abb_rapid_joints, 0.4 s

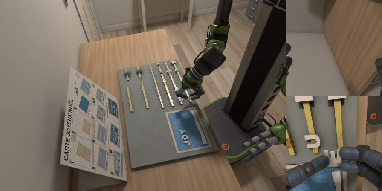R joints -41 7 112 -35 -93 -131, 455 18 45, 3 -1 -100, -95 31 -3, 14, tips 0 -16 130, 12 16 131, -12 15 131. L joints 35 -10 134 18 -99 -31, 492 370 144, 94 -5 -34, -34 2 -94, 126, tips 0 75 145, 12 -74 147, -12 -74 147. Torso joints 611. Base. Camera 869 469 776, -25 -61 -76, -88 47 -9
T_ROB_R: MoveAbsJ [-41.1,6.5,112.3,-34.9,-93.3,-130.9], vmax, fine, tool0;
T_ROB_R: g_MoveTo 14.0;
T_ROB_R: Set_thumb [0.0,-15.5,129.5];
T_ROB_R: Set_index [11.5,15.6,130.6];
T_ROB_R: Set_middle [-11.5,15.5,131.2];
T_ROB_L: MoveAbsJ [35.1,-10.3,134.2,18.3,-99.1,-31.1], vmax, fine, tool0;
T_ROB_L: g_MoveTo 126.1;
T_ROB_L: Set_thumb [0.0,75.1,145.4];
T_ROB_L: Set_index [11.5,-74.1,146.5];
T_ROB_L: Set_middle [-11.5,-74.1,146.5];
Set_torso [611.3];
Set_base [0.0,0.0,0.0];

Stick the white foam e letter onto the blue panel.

T_ROB_R: MoveAbsJ [-41.2,20.9,92.5,-35.1,-89.4,-127.3], vmax, fine, tool0;
T_ROB_R: g_MoveTo 0.0;
T_ROB_R: Set_thumb [0.0,-12.6,128.2];
T_ROB_R: Set_index [11.5,14.5,130.4];
T_ROB_R: Set_middle [-11.5,12.6,130.1];
T_ROB_L: MoveAbsJ [35.2,-10.3,134.3,18.3,-99.1,-31.2], vmax, fine, tool0;
T_ROB_L: Set_thumb [0.0,75.0,145.5];
Set_base [0.1,0.1,0.0];
